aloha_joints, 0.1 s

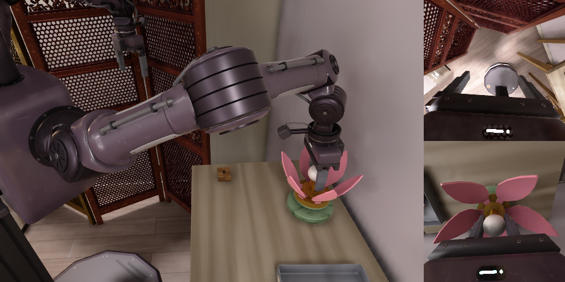R joints -22 124 6 86 -71 29 -27, 452 -544 100, 4 -6 -100, 80 60 0, 41. L joints 149 22 -131 95 -75 52 150, 480 146 236, 0 0 -100, 0 -100 0, 110. Torso joints 545. Base. Camera -110 -655 577, 65 51 -57, 60 -80 -3
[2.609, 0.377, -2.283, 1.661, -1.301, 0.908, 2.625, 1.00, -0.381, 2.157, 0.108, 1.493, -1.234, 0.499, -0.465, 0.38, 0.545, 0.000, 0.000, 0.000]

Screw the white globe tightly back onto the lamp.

[2.609, 0.376, -2.283, 1.660, -1.301, 0.909, 2.625, 1.00, -0.425, 2.187, 0.116, 1.474, -1.237, 0.518, 0.016, 0.32, 0.545, 0.000, 0.000, 0.000]
